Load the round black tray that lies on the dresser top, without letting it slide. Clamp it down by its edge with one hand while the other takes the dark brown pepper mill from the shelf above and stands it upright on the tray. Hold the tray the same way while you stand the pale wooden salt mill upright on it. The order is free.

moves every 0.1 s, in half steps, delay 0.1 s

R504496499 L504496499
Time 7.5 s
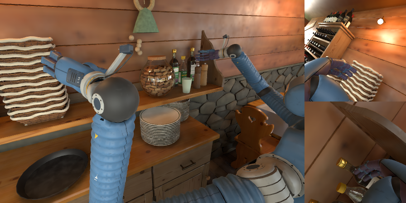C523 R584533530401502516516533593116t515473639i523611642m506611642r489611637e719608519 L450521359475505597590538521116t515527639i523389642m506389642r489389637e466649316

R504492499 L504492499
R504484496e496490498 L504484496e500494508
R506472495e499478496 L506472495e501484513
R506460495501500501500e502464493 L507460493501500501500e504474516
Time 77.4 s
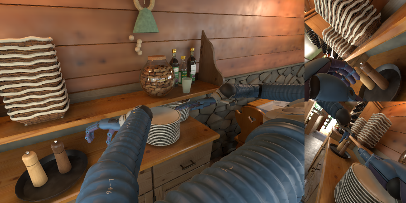C523 R560613429460590481408460501031t562620584i527661611m504673617r482663612e700602510 L441608382450586502586550496070t515501643i523416642m506416642r490415638e488559256

done
